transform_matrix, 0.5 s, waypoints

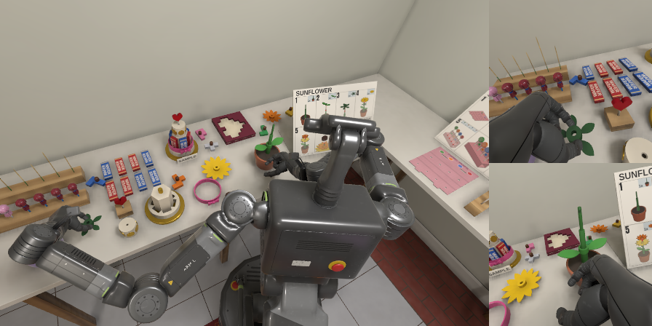R 328 117 118, 6 70 -71, 100 -9 0, 24, tips 15 20 124, 15 74 125, 7 43 74, -10 40 66, -22 39 59. L 80 701 82, 28 -31 -91, -75 -66 -1, 12, tips 15 -28 124, 15 -65 126, 6 -44 67, -10 -41 60, -21 -40 54. Base. Camera -300 252 886, 64 -5 -76, 3 -100 8
right matrix: 0.062 0.996 0.061 0.328 0.705 -0.087 0.704 0.117 0.707 0.000 -0.707 0.118; gripper: 0.024; thumb: 0.015 0.020 0.124; index: 0.015 0.074 0.125; middle: 0.007 0.043 0.074; ring: -0.010 0.040 0.066; little: -0.022 0.039 0.059
left matrix: 0.595 -0.752 0.285 0.080 -0.683 -0.660 -0.314 0.701 0.424 -0.008 -0.906 0.082; gripper: 0.012; thumb: 0.015 -0.028 0.124; index: 0.015 -0.065 0.126; middle: 0.006 -0.044 0.067; ring: -0.010 -0.041 0.060; little: -0.021 -0.040 0.054
base: 0.000 0.000 0.000

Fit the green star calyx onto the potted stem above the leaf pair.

right matrix: 0.061 0.996 0.062 0.328 0.704 -0.087 0.705 0.117 0.707 0.001 -0.707 0.119; index: 0.015 0.073 0.126; middle: 0.007 0.044 0.073; ring: -0.010 0.040 0.065; little: -0.021 0.039 0.060
left matrix: 0.567 -0.779 0.267 0.154 -0.709 -0.626 -0.323 0.669 0.419 -0.007 -0.908 0.178; gripper: 0.000; thumb: 0.016 -0.033 0.123; index: 0.016 -0.060 0.124; middle: 0.006 -0.044 0.068; ring: -0.011 -0.042 0.059; little: -0.021 -0.040 0.053
